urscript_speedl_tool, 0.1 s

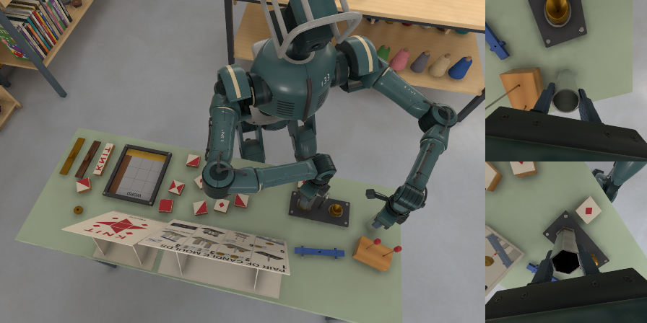R 220 990 392, 0 100 0, 68 0 74, 43. L 459 1023 312, 0 100 0, 68 0 73, 43. Base. Camera 1890, -1 88 47, 100 1 0

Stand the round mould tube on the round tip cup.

speedl(in_tool([0.000, 0.000, 0.000, 0.00, 0.00, 0.00]), a=5) # right
rq_move(178) # right
speedl(in_tool([0.005, 0.000, 0.002, 0.00, 0.00, 0.00]), a=5) # left
rq_move(179) # left
set_base([0.000, 0.000, 0.00])
